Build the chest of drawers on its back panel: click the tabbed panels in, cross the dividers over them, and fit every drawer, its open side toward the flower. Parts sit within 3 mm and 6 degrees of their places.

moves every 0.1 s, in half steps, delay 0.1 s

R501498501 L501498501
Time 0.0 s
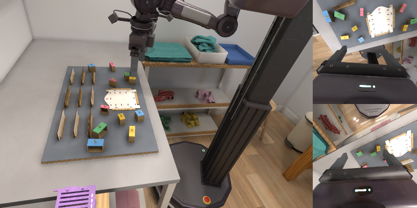C538 R501588476500600500486500401110e589550478 L494577399500600500514500599110e515484333

B500500503
B501500510
B501501520
R503500500 B502501529
B502501538
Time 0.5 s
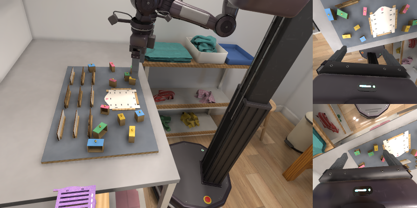C538 R498588472500600500491500400110e587550478 L495577394500600500509500600110e518484330

B503502547
B503503555
B504502561
B504502566
B504503571
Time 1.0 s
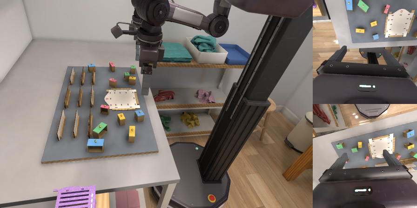C538 R490588448500600500511500401110e576550473 L503577372500600500489500599110e537484315

B504503574
B505503577
B505503578
B505503578
B505503576
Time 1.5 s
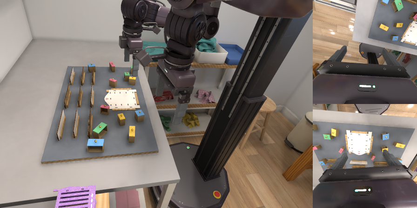C538 R487588410500600500543500410110e559550460 L523577342500600500457500590110e577484298

B504503574
B504503570
B504503565
L502498504 B504502559
B503502552
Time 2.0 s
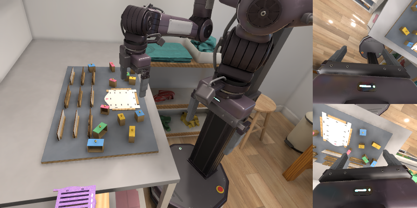C538 R494588379500600500565500424110e550550446 L547577323500600500435500576110e610484295

B502502544
B502501536
B502500527
B501501517
B500501507
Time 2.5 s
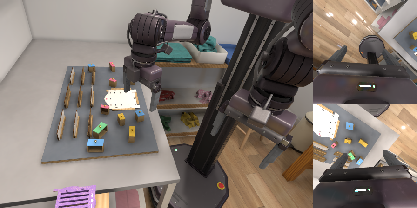C538 R500588365500600500574500433110e547550439 L560577317500600500426500567110e626484296

hold
hold
hold
R499498499499498501500
R494492489496496504500
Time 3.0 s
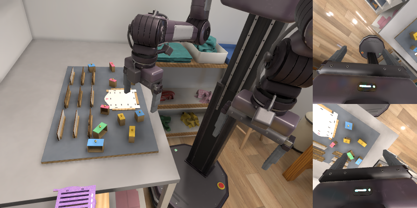C538 R500588365500600500574500433110e547550439 L560577317500600500426500567110e626484296

R487484475492490509500
R479476460488484516500
R474468445484478521500
R472458432480470525500
R473448419478464528500
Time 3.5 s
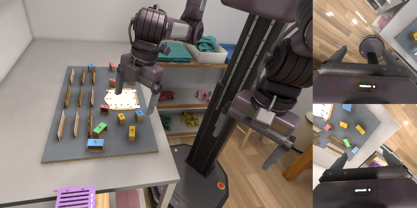C538 R495582354487598489583505445110e540550438 L560577317500600500426500567110e626484296

R476442415476460533500
R483438413477454535500
R493438414478448537500
R499442419481442537500
R504452432485440538500e400456492
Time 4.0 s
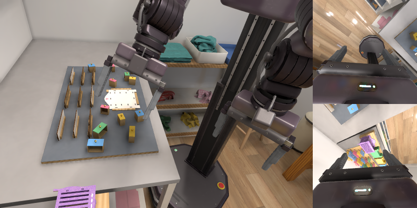C538 R490564327467583456594531488110e514544436 L560577317500600500426500567110e626484296

R508464449492438536500e394444496
R505482470498438533500e400434502
R497496492505444528500e406428507
R482506514511454523500e411420510
R465512533515466516500e419414513
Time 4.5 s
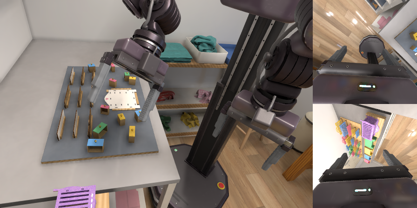C538 R490560319472574439577555532110e492530436 L560577317500600500426500567110e626484296

R448516553519474512500e429410520
R432518573525482508500e439408526
R419518591527492505500e450408533
R410516607528500501500e461412541
R409510620530506497500e471416544
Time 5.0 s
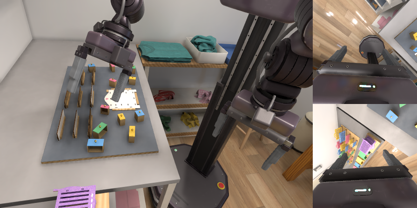C538 R469566341475585455565550558110e471500447 L560577317500600500426500567110e626484296

R411504630529512494500e481422545
R419498637529518491500e489432549
R430494639526524489500e496440550
R444492635523528486500e501448547
R458490629519528485500e507460546
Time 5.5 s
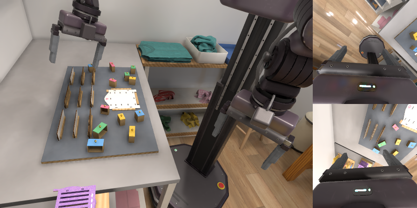C538 R448566379478596482579528554110e469481463 L560577317500600500426500567110e626484296

R475490619516528482500e510470546
R487490608513528482500e509472538
R496490592512526484500e511480536
R503492578508524485500e513486530
R510494565506520487500e513490525
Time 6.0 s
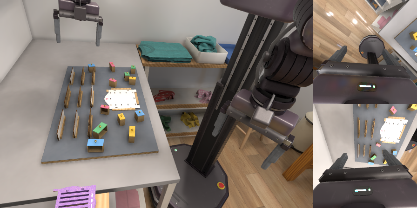C538 R443564405491600496593510536110e472475474 L560577317500600500426500567110e626484296

R512496550505516488500e508494518
R511496536504512490500e505498512
R507496525502508494500e503498505
R505498512500504497500e501498499
hold
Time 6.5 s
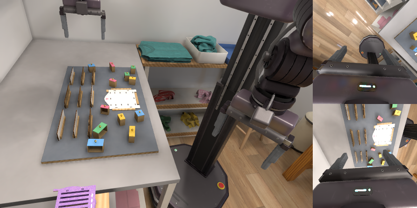C538 R445563416500600500597500524110e475474481 L560577317500600500426500567110e626484296

R504498501500500500500
hold
R504498498
hold
R503506500e497508492 L503508500e497510500
R503520500e497522492 L503522500e497524500
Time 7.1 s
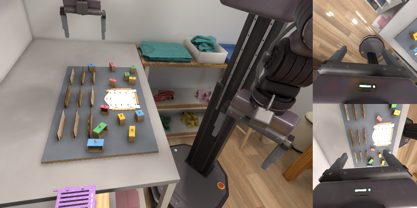C538 R445564417500600500597500523110e475475481 L560578317500600500426500567110e626485296

R503532500e497534492 L501534501e494536500
R503542500e497538492 L501544501e497542500
R501544501e497536492 L503544500e497540500
R501538501e495536493 L504538501e497536500
R504530501e497534495 L504532501e497534500
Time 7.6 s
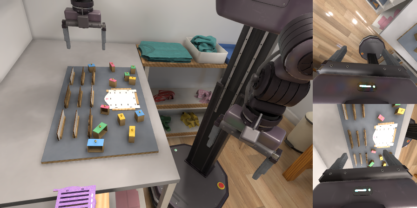C538 R445575416500600500597500524110e475485481 L559589317500600500426500567110e626495297

R506530502e497532495 L504530501e497532500
R504526501e495530493 L503528500e499532499
R503534500e497536492 L503534500e497536500
R501532499e497536492 L503534500e497534500
R501528501e495530493 L503530500e497530500
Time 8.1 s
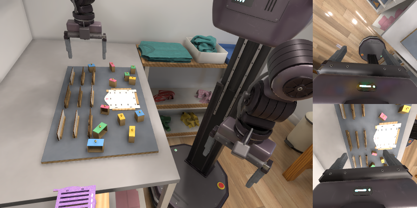C538 R445584417500600500597500524110e475492481 L560598317500600500426500567110e626503297

R501524501e497526495 L503526500e499528499
R504530501e497534495 L503532500e499534499
R504536501e497540495 L503538500e497540500
R504534501e495536493 L503534500e497538500
R503532500e497532492 L501532501e494536500
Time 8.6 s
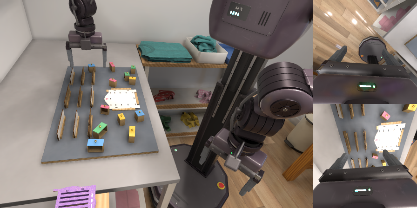C538 R445593417500600500597500523110e475502481 L560607317500600500426500567110e626512297

R503526500e497534495 L501528501e496532499
R503514500e498528496 L504516501e499524499
hold
L503498500
hold
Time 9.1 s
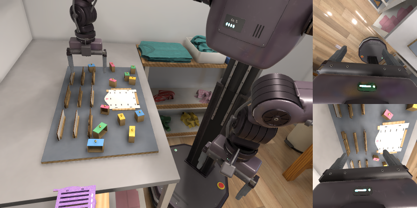C538 R445598417500600500597500523110e475509481 L560612317500600500426500567110e626519296

hold
hold
R504524501
R506552502500502500500
R506578505
R503588505501502501460
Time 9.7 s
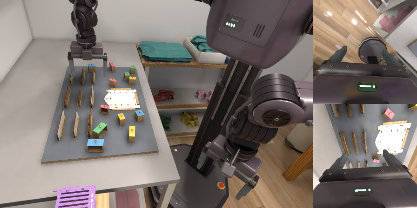C538 R446606417500600500597500523110e474511479 L560612317500600500426500567110e626519296

R504562504501500501460
R504528501500500500460
R503506500499500501460
R503498500499500501460
R504496501500500500460
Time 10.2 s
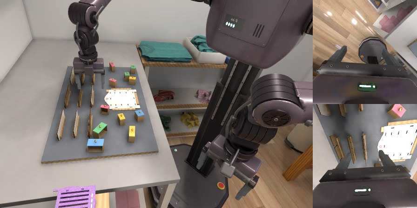C538 R446618417500600501597500522078e473513476 L559612317500600500426500567110e626519296

R501498501500500500460
R500498500500500500469
R503498500
hold
hold
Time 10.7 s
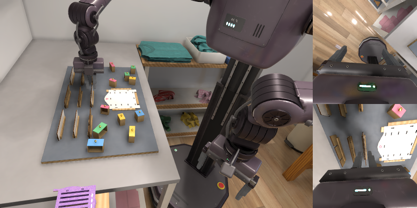C538 R446618417500600501597500522018e473513476 L559612317500600500426500567110e626519296

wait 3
R504496501
hold
hold
R503498500
hold
R501502499
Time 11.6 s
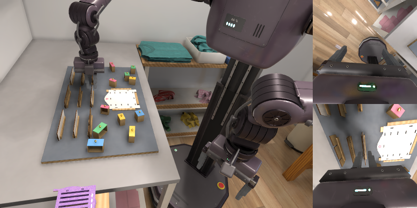C538 R446618417500600500597500522018e473513477 L560612317500600500426500567110e626519296

R503510497
R503524497
R503536497
R503536497
R503526500
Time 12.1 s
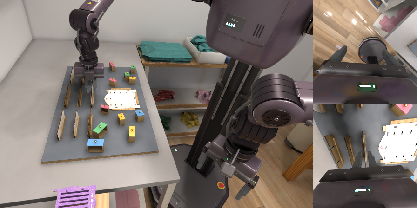C538 R446625416500600501597500522018e471515473 L560612317500600500426500567110e626519296

R501514501499498501482
R501506501
hold
hold
hold
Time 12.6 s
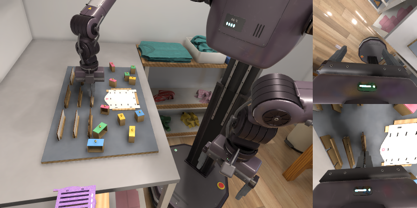C538 R446627417500600500597500523002e471515473 L560612317500600500426500567110e626519296

hold
hold
hold
R504474501
R504448501
R503430500
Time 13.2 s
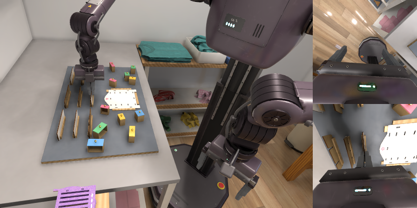C538 R446624417500600500597500523002e472515474 L559612317500600500426500567110e626519296

R504426501
R516452503
R534482506
R563496513
R591498521
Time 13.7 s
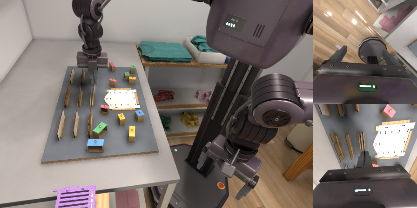C538 R451612418500600500597500523002e474512480 L560612317500600500426500567110e626519296

R613498526
R626498529
R624500529
R609502525
R580508518
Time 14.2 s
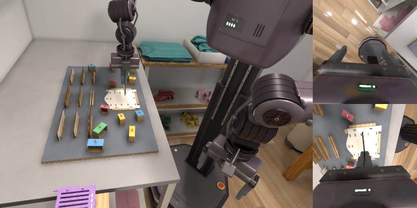C538 R483612425499600500597501523002e482513492 L560612317500600500426500567110e626519296

R552516511
R527536505
R510552504
R501548501500502500500e481504473
R500534500e482500478
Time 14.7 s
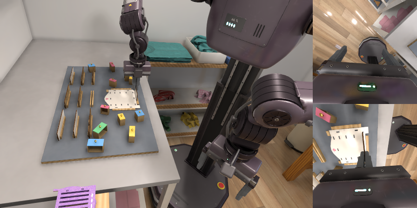C538 R493621427500600501597500523002e481514491 L560612317500600500426500567110e626519296

R500516500
hold
R504498501
hold
hold
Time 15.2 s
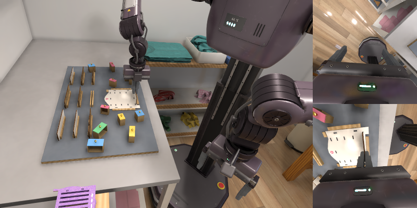C538 R492625427500600500597500522002e479514488 L560612317500600500426500567110e626519296

hold
R501500501
R501504501500498500500
R501510501
R501514501
R501516501
R504514501
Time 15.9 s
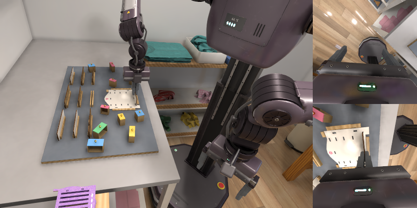C538 R492627427500600500597500523002e479515487 L560612317500600500426500567110e626519296

R503514500
R503516500
hold
hold
hold
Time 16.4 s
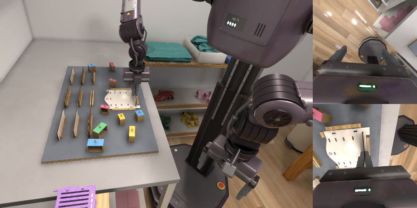C538 R492628427500600500597500523002e478515486 L560612317500600500426500567110e626519296

hold
R504506501499500499511
R504502501
R504500501
hold
hold
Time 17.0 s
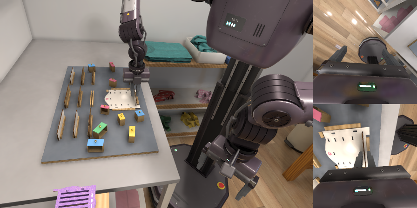C538 R492628427500600500597500523013e478515487 L559612317500600500426500567110e626519296

hold
R501498501
hold
hold
hold
R501476501
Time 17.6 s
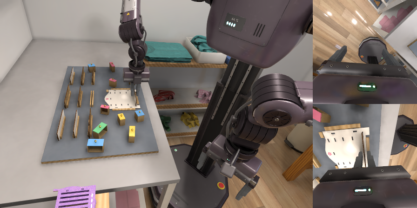C538 R492628427500600500597500523013e479515487 L560612317500600500426500567110e626519296

R501454499
R494446489
R483452474501500501505
R466470448
R450490424
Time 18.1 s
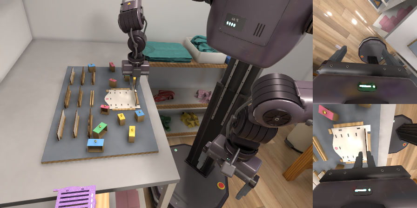C538 R489617423500600500597500523013e478513486 L560612317500600500426500567110e626519296

R436500406
R429500397
R428498391
R430500392
R432502399
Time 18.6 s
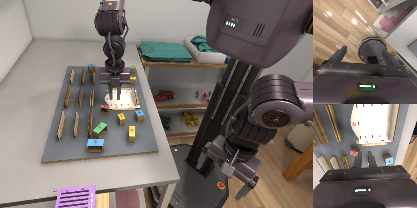C538 R472617398500600501597500523018e469514464 L559612317500600500426500567110e626519296

R436504409e494504404
R452504431e500502422
R469502454e502506446
R486500480e503504473
R497498497
